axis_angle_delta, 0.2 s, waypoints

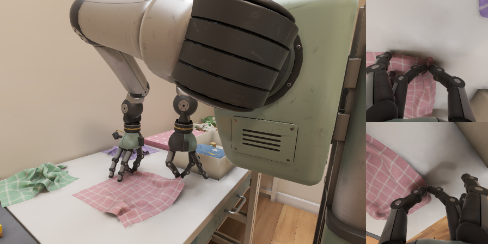R 330 -71 51, 3 -1 -100, -70 -71 -1, 0, tips 0 -9 145, 23 77 145, 0 7 147, -23 84 143. L 532 -44 18, 0 0 -100, 1 -100 0, 0, tips 0 11 144, 23 -78 145, 0 -6 146, -23 -78 145. Base. Camera -17 461 352, 54 -82 -19, -83 -55 5

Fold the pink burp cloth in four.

right position: 0.1 0.3 0.8; rotation: 0.06 0.73 -0.68 0.3; thumb: 0.0 1.6 -0.7; index: 0.0 0.0 0.0; middle: 0.0 -2.5 -1.4; ring: 0.0 0.5 -0.4
left position: 0.1 0.1 1.8; rotation: 0.94 0.34 -0.01 0.3; thumb: 0.0 -1.4 -0.6; index: 0.0 0.0 0.0; middle: 0.0 2.1 -1.1; ring: 0.0 0.0 0.0
base: 0.0 0.0 0.0
